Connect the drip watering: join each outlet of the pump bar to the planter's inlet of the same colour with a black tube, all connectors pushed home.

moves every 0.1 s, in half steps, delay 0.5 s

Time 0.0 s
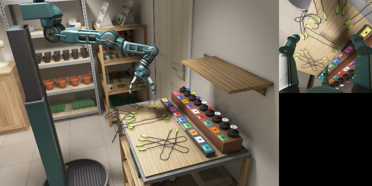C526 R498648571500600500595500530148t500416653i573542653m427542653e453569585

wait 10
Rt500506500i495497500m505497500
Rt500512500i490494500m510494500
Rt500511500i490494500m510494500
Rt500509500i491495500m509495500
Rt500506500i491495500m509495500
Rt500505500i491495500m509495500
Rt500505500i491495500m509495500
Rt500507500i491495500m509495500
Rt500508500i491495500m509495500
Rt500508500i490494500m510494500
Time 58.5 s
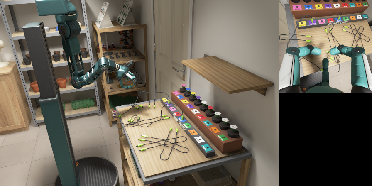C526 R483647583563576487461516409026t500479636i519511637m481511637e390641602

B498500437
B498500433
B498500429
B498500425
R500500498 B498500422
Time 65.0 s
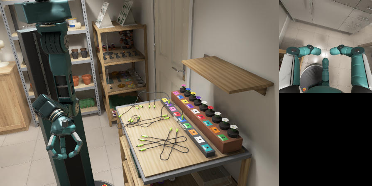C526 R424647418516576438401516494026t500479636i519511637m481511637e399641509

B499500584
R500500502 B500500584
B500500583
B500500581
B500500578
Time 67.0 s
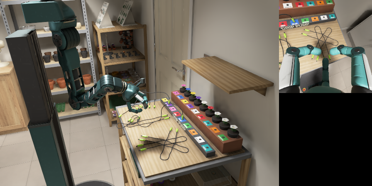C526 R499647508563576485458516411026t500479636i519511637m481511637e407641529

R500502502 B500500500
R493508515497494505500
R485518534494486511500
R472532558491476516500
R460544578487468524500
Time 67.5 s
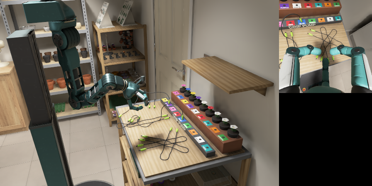C526 R499647514563576488463516408026t500479636i519511637m481511637e407641530

R449550590486460528500
R444554595486456528500
R442556594487452526500
R443554592489448526500
R443554590489446524500
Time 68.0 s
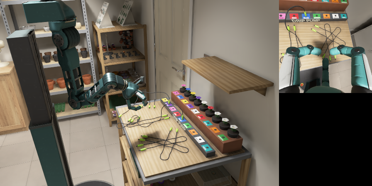C526 R496651521559580491472510404026t500479636i519511637m481511637e405641531

R441554590491444523500
R439556590492442521500
R439556590492442521500
R440556584494444519500
R444552576495448515500
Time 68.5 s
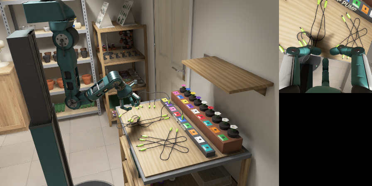C526 R480666546539592499514493401026t500479636i519511637m481511637e401641531

R456540556498460512500
R472526537500474508500
R486512518501488504500
R495504505
hold
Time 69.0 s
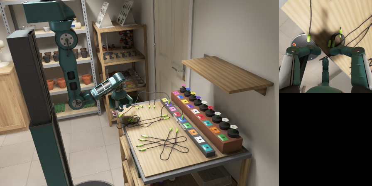C526 R463681570519598505563492423026t500479636i519511637m481511637e404641530

hold
R504508503499500504500
R509520508497502505500
R514532513494504509500
R513542515493504513500
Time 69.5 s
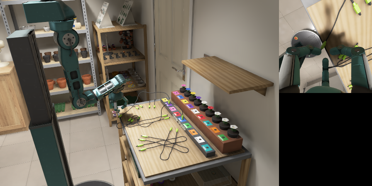C526 R456688579512599507579495439026t500479636i519511637m481511637e407641532

R511544515493504513500
R508538510494504511500
R503528505
R502520500
R500514500
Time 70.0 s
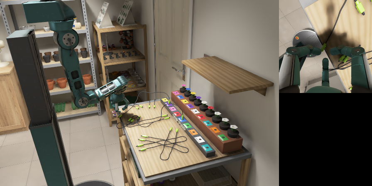C526 R457691580509599505578496438026t500479636i519511637m481511637e410641534

R500510500
hold
hold
Rt500502500i498499500m502499500
Rt500504500i496498500m504498500
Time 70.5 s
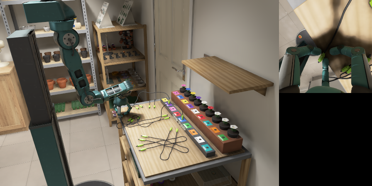C526 R459701583500600500577500436026t500479636i519511637m481511637e416640537

hold
Rt500504500i496498500m504498500
Rt500504500i496498500m504498500
Ri496498500
Rt500503500i496498500m504498500
Rt500504500i496498500m504498500
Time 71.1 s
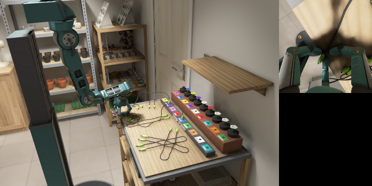C526 R459702583500600500577500436024t500480636i518510636m482510636e416640537

Rt500499500i496498500m499500500
Ri496498500
Ri496498500
Ri496498501
Rt500499501i496498501
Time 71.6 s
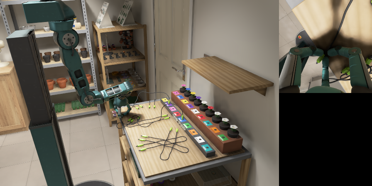C526 R459702583500600500577500436014t500485636i513507636m486508636e416640537

Ri496498501
Ri496497500
Ri495497500
hold
Ri496497500
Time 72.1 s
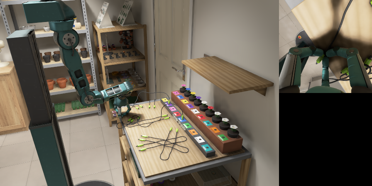C526 R459702583501600500576500436012t500484636i509505636m486508636e416640537

Ri496497500
Rt500502499i498499498m501499499
Rt500504498i495497496m505497497
Rt500507496i493496493m508495495
Ri492495493
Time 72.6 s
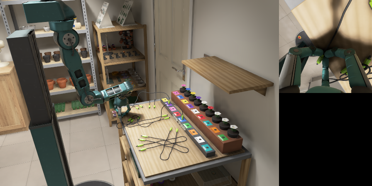C526 R459702583501600501576500436009t500484636i505503637m486508636e416640537

Rt500506497m506497497
Rt500506497i492495494
hold
hold
R496500497
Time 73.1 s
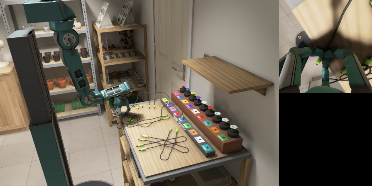C526 R459702583501600500576500436005t500485635i503502635m488507634e416640537

R496496497
R498484500t500507497
R502472500t500505498i494496496m502499499
R508458500502504500500t500503499i496498498m500500501
R520444500504510499500
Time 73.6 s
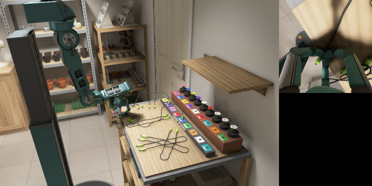C526 R459702583500600500577500436003t500486635i503502635m490506633e416640537

R541436500509518498500t500504498i495497497m501500500
R564436499516524493500
R585444495523524486500
R598456491528518481500t500505498m502499499
R604470488532510472500t500506497i494496495m503498498
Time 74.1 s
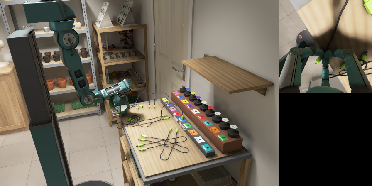C526 R459696583500600501576500435003t500485636i503502636m490506634e416640537

R605486487532504464500i493496494
R597498485529498459500t500507496i492495493m504497497
R585506485524496460500i491495492m505497496
R562508488519498469500t500508495i490494492m506497496
R536508491510500480500
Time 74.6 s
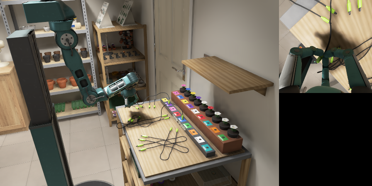C526 R475682583509599515564506423004t500485637i503502637m490506635e422639537

R517504495504500489500t500507496i491495493m504497497
Rt500505497i494496495m502499499
Ri494497496m501499499
hold
hold
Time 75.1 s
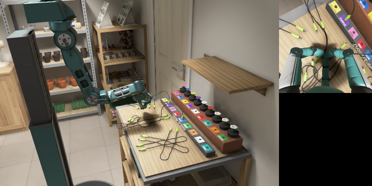C526 R503679579540582541565506424003t500486637i503502637m491505634e426638534

Rt500505497
hold
Re502512500
R500498502e502522500
Re504528501
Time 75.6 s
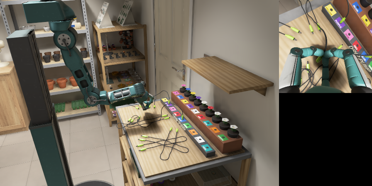C526 R505680579544579542565504424003t500486637i503502637m490506635e426638533

R500498500e504530501
Re506534501
Re508538500
Re510538500
Re510536500
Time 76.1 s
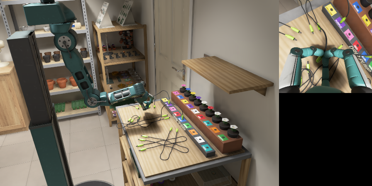C526 R505680579544579542565504424003t500486637i503502638m490506635e426641533

Re510530502
Re508526502
R500500500e508520502
R500502500e506514501
hold
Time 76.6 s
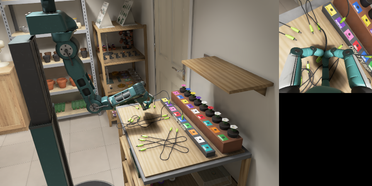C526 R505680579544579542565504424003t500486637i503502638m490506635e427650534

hold
hold
hold
R514494501505504497500
R533486500511508494500
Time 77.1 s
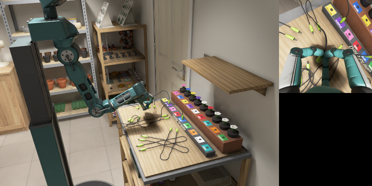C526 R505680579544579542565504424003t500486637i503502638m490506635e429657534

R557472501518514489500
R580462500524520482500
R594454499529524479500
R599452496531526478500m502499499
R604452492528528473500i493496494m503498498
R604456492524530470500t500506496i492495493
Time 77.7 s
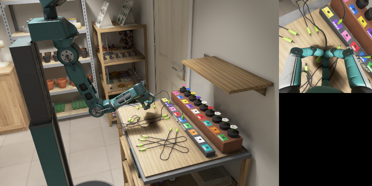C526 R509678579547576544563506423003t500486637i503502638m490506635e430657534

R606464491517532467500t500507496i491495493m505497497
R609472487509534465500t500508495i490494492m505497496
R609486487495536464500i490494491m506497496
R605500487483536464500t500508495
R588514489476532469500
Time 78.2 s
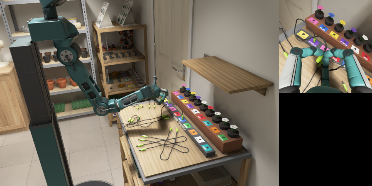C526 R534666579570553548547516413003t500486637i503502638m490506635e438654533

R567526493475526474500t500506497i492495494m503498498
R540532496479518483500t500505497i494496495m502499499
R518534500485510493500
R506526499
R500516500
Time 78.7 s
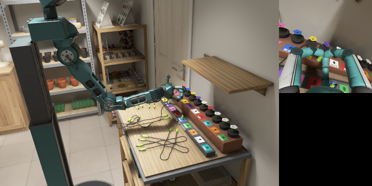C526 R564659575594525523522507403002t500486637i503502637m491505635e449649536

R500510500t500505497i494497495
hold
hold
hold
R498506502509502506500
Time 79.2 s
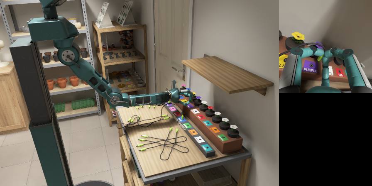C526 R575666573599515506508489401003t500486637i503502638m491505635e455644540

R496514501516502513500
R495522503519504518500
R498524502519504516500
R502522500514502511500
R505516497
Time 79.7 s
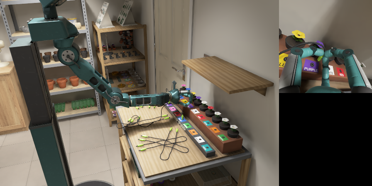C526 R575667573599515506508489401003t500486637i503502638m491505635e456644540

R504512499
R500512500i493496495
hold
hold
hold
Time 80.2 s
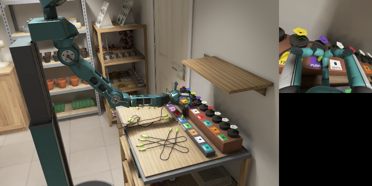C526 R574673573596526507506505400003t500486637i503502638m491505635e457643540

R500510502499500506500
R499508504497498514500
R497506504498498522500
R497506504496498530500
R498508502495500536500
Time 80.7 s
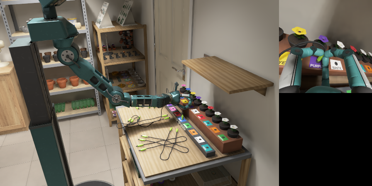C526 R575674573596526507506506400003t500486637i503502638m491505635e458642540

R498510498494500538500
R498512498496500528500
R496516497497500516500
hold
hold
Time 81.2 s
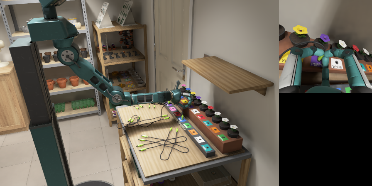C526 R575674573591540508506505400003t500486637i503502638m490505635e459641540

hold
R500514500
R500516500
R498520500
R498528500
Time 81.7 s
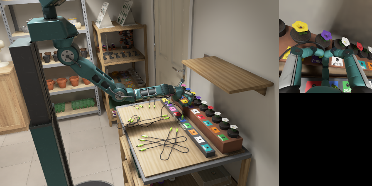C526 R574674573582556506505504400003t500486637i503502638m491505635e463638541

R498536500
R496544497
R496548499
R496548499t500506497m502499499
R494548499i491495494
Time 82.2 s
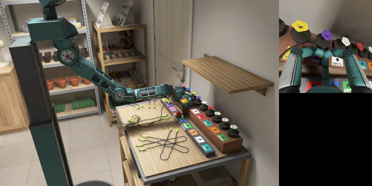C526 R574675573582556506505504400003t500486637i503502638m491505635e463638541

R494548499t500507496i490494493m503498498
hold
Rt500508496i489494492m504497498
R494546499i488493491m505497497
R496538499t500509495m506497497
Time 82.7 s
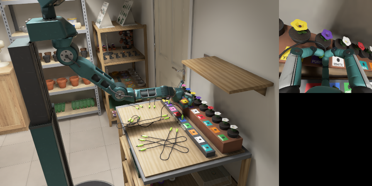C526 R575676573584555506505504400003t500486637i505503638m491505634e464636541

R498528500i487492490m506496496
R500520500
R504514501t500510494i486492489m508496495
R506514499t500511493i485491487m508495494
R508516500
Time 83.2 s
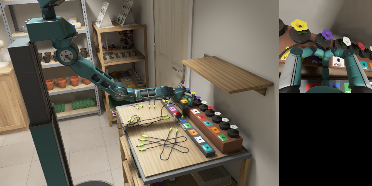C526 R575676573584555507505504400003t500486637i505503638m491505634e464636541

R506524499t500512492i484491486m509495493
R504534499
R500542498t500513492i483490485m510494493
R498548498
Rt500514491i482489483m511494492
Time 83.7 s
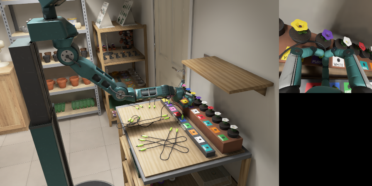C526 R575676573582557506505504400003t500486637i505503638m491505634e464636541

hold
Rt500515490i480489482m512493491
R497548495
Ri479488480m513492490
R496540497t500516489m514492490
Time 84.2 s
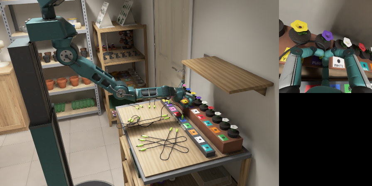C526 R576676574583555507505504400003t500486637i505503638m492505633e466634541

R496530497
R496516497t500517488i478487478m515491488
R496502497t500517487i477487477
R498494498i477487476m516491486
R498486498t500518486i476486475
Ri476486474m517490484
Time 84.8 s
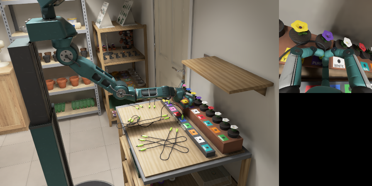C526 R576676574583555507505504400002t500486637i505503637m492505632e466635541

Rt500518486
R500494498t500519484i475485472m518489482
Rt500520484i474485471m519489481
hold
R500490498
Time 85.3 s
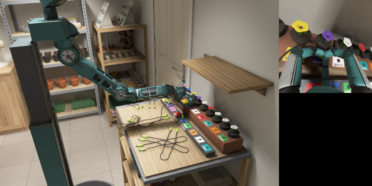C526 R575675573581558506505503400001t500487637i504502638m492504634e464636541

R500486500t500520483m520489480
R498486500
R498482500t500517487i477486476m516491485
R498480500t500515489i479488480m514492488
R498480500
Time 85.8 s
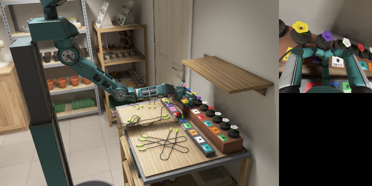C526 R575675573582558506505503400001t500488637i504502638m492504634e464637541

R500484502i479488479
R500488500t500516488m514492487
R500494500
hold
hold
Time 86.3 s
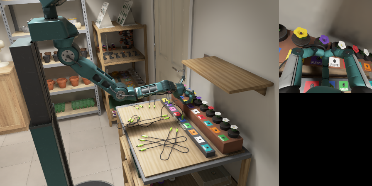C526 R575669573582557506505503400001t500488638i504502639m492504635e464637541

R500492500
R498482502
R485472505503498507500
R466470507505496513500
R435476509507494526500
R408486512507492534500t500516487i478487478m515491486
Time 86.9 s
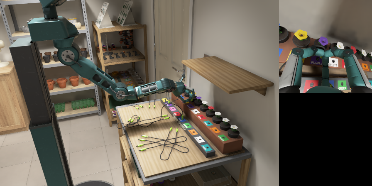C526 R575667573582557506505503400001t500488638i504502639m492504635e464637541

R391498513504490540500t500518485i476486474m517490483
R385508515500490541500t500520484i474485472m519489481
R382516517496490538500t500520483i474485470m520488480
R384524519493490535500
R384532519489488534500
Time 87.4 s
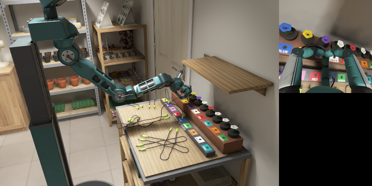C526 R567661575575565510508507401001t500488638i504502639m492504635e462639540

R386538518487486534500
R388542518487486532500
R388546518488484530500
R390550519488482528500
R392552517486482528500
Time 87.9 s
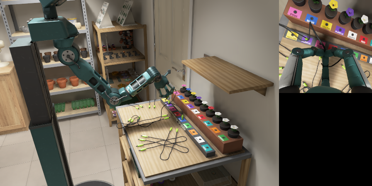C526 R536664579548587515513510401000t500488638i504502639m493504635e453645541

R397556516487480526500t500519484i475485472m519489481
R403558513489480522500t500516487i478487478m515491486
R426558512492484519500t500516488i479488479m514492487
R453556511495488513500
R484552509
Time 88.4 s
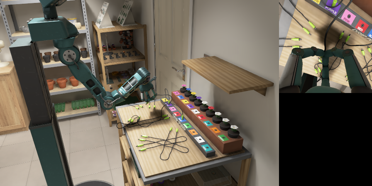C526 R505676583520598508525503403000t500488638i504502639m493504635e442651543

R502548509500498502500
R509540506
R507532504500500500500
R502524500t500517486i478487477m516491486
R498518500t500518485i476486474m517490485
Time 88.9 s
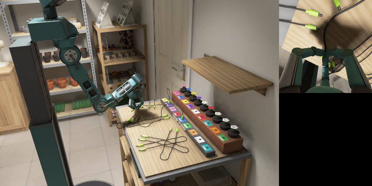C526 R482691587501600501540500408001t500488638i504502639m493504635e432655543

Rt500520483i474485471m519489484
Rt500520482i473485469m520489483
R496510497
hold
hold
